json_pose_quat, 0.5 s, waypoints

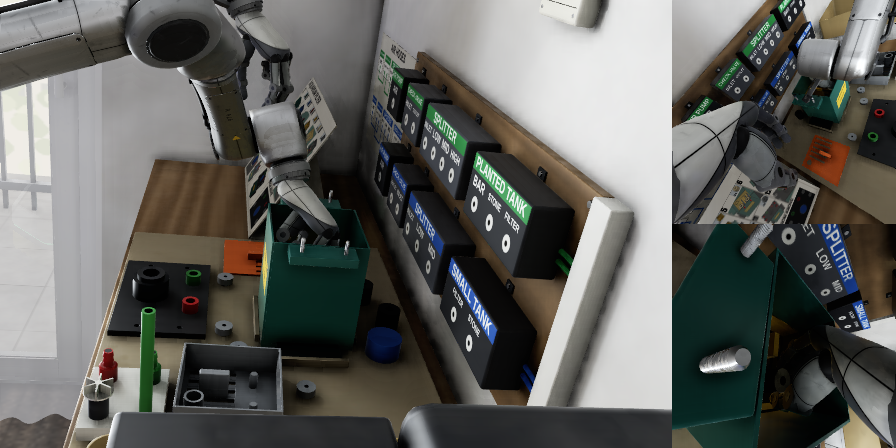R 646 -30 117, -27 -28 -92, 86 -50 -11, 36, tips 14 23 134, 26 75 136, 6 75 136, -11 46 60. L 572 270 316, -7 5 -100, -82 57 9, 42, tips 14 -21 134, 26 -79 135, 7 -80 136, -11 -43 71. Base. Camera 516 -941 623, 18 90 -40, 98 -13 14
{"right": {"position": [0.646, -0.030, 0.117], "rotation": [0.051, 0.843, 0.499, -0.193], "gripper": 0.036, "thumb": [0.014, 0.023, 0.134], "index": [0.026, 0.075, 0.136], "middle": [0.006, 0.075, 0.136], "ring": [-0.011, 0.046, 0.060]}, "left": {"position": [0.572, 0.270, 0.316], "rotation": [0.021, 0.462, -0.886, -0.041], "gripper": 0.042, "thumb": [0.014, -0.021, 0.134], "index": [0.026, -0.079, 0.135], "middle": [0.007, -0.080, 0.136], "ring": [-0.011, -0.043, 0.071]}, "base": [0.000, 0.000, 0.000]}

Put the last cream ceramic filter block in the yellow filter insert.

{"right": {"position": [0.646, -0.029, 0.127], "gripper": 0.041, "thumb": [0.013, 0.020, 0.134], "index": [0.026, 0.078, 0.136], "middle": [0.006, 0.078, 0.136]}}
